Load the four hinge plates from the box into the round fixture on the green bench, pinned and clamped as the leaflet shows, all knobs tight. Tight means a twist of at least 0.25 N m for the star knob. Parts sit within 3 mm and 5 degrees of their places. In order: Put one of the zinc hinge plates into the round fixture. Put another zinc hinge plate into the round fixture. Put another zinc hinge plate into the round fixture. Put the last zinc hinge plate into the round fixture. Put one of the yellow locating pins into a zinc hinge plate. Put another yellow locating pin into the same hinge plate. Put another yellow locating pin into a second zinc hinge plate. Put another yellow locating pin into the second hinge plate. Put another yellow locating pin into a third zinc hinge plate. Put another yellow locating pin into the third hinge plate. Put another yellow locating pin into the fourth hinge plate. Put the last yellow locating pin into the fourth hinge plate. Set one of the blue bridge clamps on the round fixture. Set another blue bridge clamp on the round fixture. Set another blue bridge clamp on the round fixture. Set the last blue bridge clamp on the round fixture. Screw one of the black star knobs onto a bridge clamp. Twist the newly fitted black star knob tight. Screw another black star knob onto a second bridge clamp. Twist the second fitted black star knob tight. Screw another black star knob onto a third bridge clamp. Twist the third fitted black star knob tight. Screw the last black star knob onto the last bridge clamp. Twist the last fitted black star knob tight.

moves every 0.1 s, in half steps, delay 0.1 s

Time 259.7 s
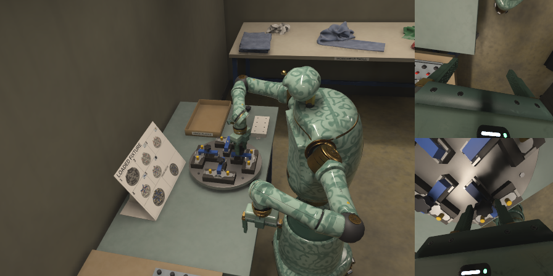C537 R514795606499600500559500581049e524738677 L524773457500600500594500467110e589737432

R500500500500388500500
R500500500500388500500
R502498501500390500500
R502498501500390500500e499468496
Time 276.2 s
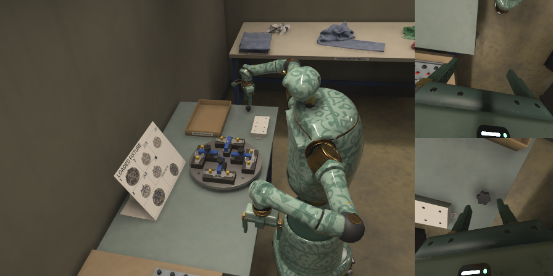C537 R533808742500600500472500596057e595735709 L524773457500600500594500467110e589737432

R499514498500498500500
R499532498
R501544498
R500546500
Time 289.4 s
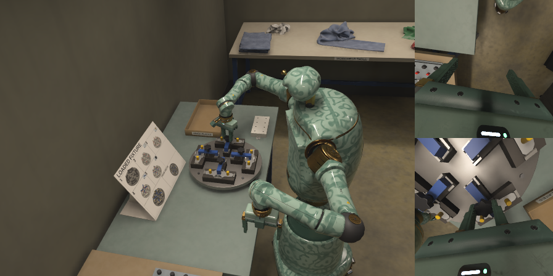C537 R497795633499600500431500572035e539739693 L524773457500600500594500467110e589737432

R500498500500612500500
R500498500500612500500
R500498500500612500500
R500498500500610500500
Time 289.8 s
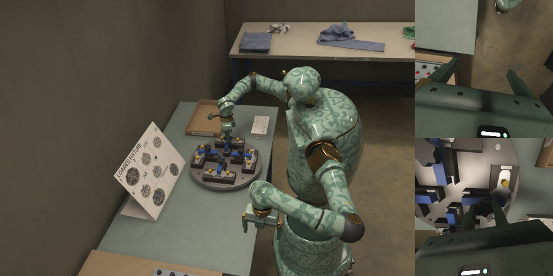C537 R497795632499600500507500600035e539743693 L524773457500600500594500467110e589737432

R500498500500610500500
R500498500500610500500
R500498500500612500500
R500498500500612500500
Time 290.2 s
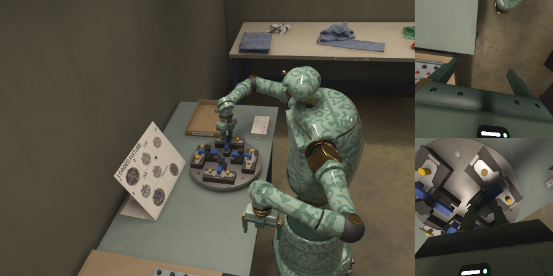C537 R497795632499600500578501562035e539747692 L523773457500600500594500467110e589737432

R500498500500610500500
R500498500500610500500
R500498500500610500500
R500496500500602500500
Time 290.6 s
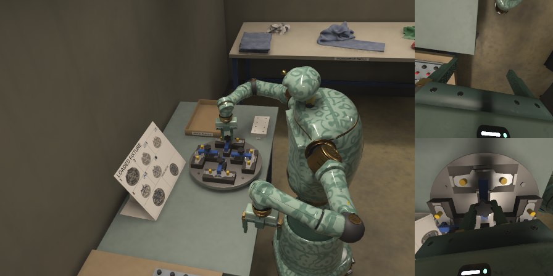C537 R497795632499600500599501485035e539752691 L523773457500600500594500467110e589737432

R502496501500588500500
R502496501500552500500
R502496501500518500500
hold
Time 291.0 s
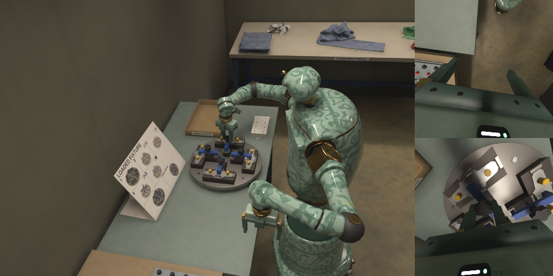C537 R497795632499600500578500438035e539756690 L523773457500600500594500467110e589737432

hold
R502496501500500500514
hold
hold
R500500500
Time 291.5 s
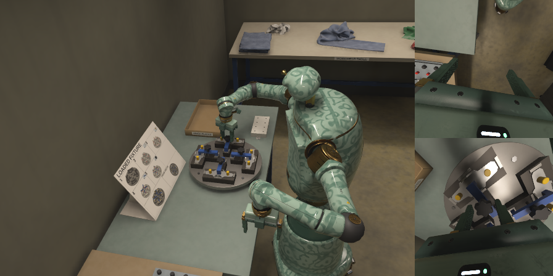C537 R497795633499600500578501437049e539756690 L523773457500600500594500467110e589737432

R500500500500494500500
R500500500500462500500
R502500501500428500500
R502500501500406500500
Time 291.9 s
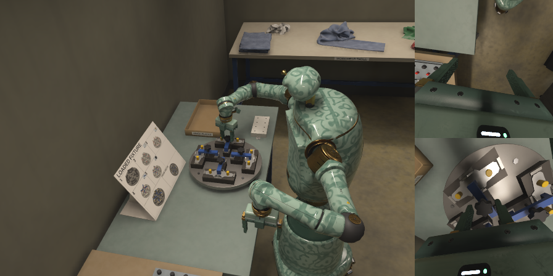C537 R497795632499600500585500447049e539755690 L523773457500600500594500467110e589737432

R500498500500394500500
R500498500500390500500
R502500501500390500500
R502500501500390500500
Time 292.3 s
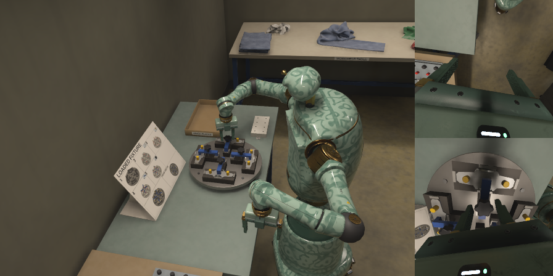C537 R497795633499600500598501520049e539750691 L524773457500600500594500467110e589737432

R500498500500390500500
R500498500500390500500
R500498500500390500500
R502498501499388502500
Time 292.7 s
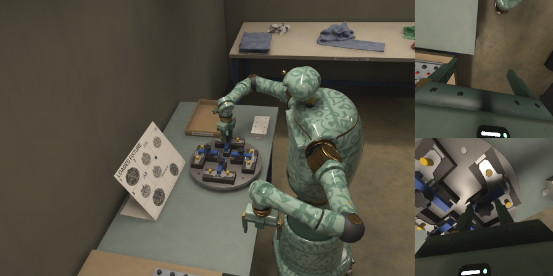C537 R497795632499600500552500586049e539745692 L524773457500600500594500467110e589737432

R502498501498388499500
R502500501500390500500
R500500500500390500500
R500498500500390500500
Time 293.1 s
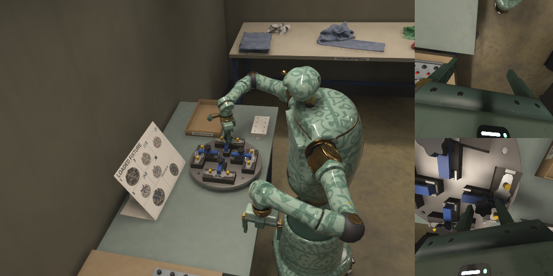C537 R497795633499600500471500596049e539741693 L524773457500600500594500467110e589737432

R500498500500390500500
R500498500500390500500
R502498501500390500500
R500500500500390500500
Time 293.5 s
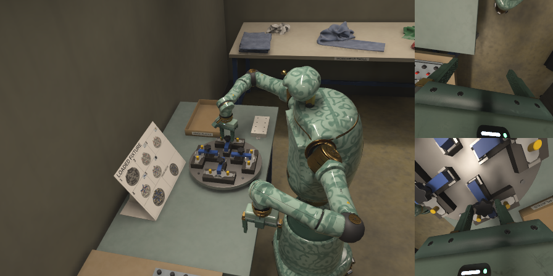C537 R497795632499600500410499543049e538738693 L524773457500600500594500467110e589737432

R500500500500388500500
R502498501500388500500
R502498501500390500500
R500498500500390500500
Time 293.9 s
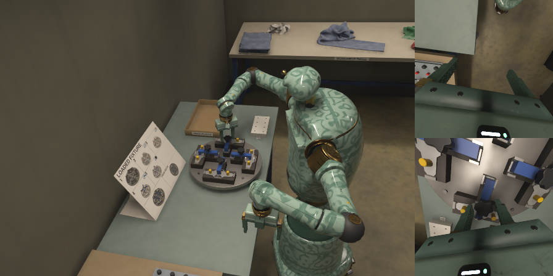C537 R497795632499600500407499462049e538735693 L523773457500600500594500467110e589737432

R500500500500390500500
R502500501501398498500
R500498500500414500500
R500498500500448500500
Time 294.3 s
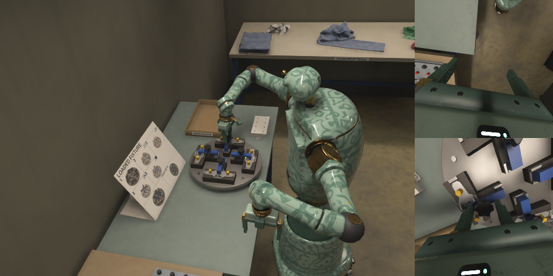C537 R497795633499600500463499407049e538732692 L524773457500600500594500467110e589737432

hold
hold
R500500500500500500460
R500500500500500500460
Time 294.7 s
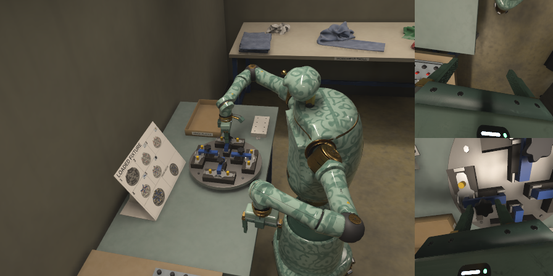C537 R497795633499600500485499401049e538731692 L524773457500600500594500467110e589737432

R502500501500500500465
hold
R502500501500508500500
R502500501500538500500
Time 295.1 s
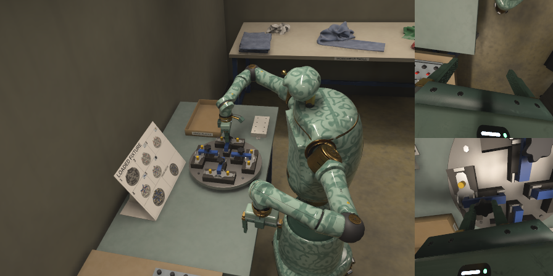C537 R497795632499600500485499401035e538731692 L523773457500600500594500467110e589737432

R502500501500572500500
R502500501500594500500
R502500501500606500500
R502500501500610500500
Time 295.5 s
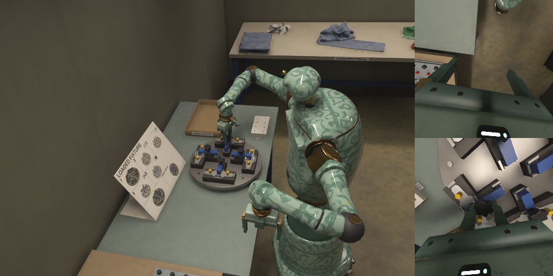C537 R497795632499600500435499424035e538733693 L523773457500600500594500467110e589737432

R502498501500610500500
R502498501500612500500e500508500
R500498500500612500500
R500498500500610500500
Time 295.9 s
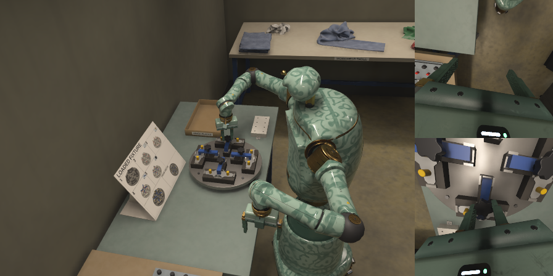C537 R497795632499600500400499497035e538736693 L523773457500600500594500467110e589737432

R500498500500610500500
R500498500500612500500
R500498500500612500500
R500498500500610500500
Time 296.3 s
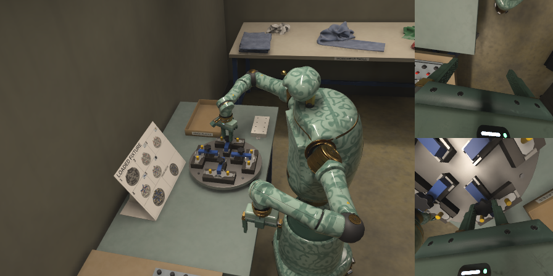C537 R497795632499600500431499572035e538739693 L523773457500600500594500467110e589737432

R500498500500610500500
R500498500500610500500
R500498500500612500500
R500498500500612500500
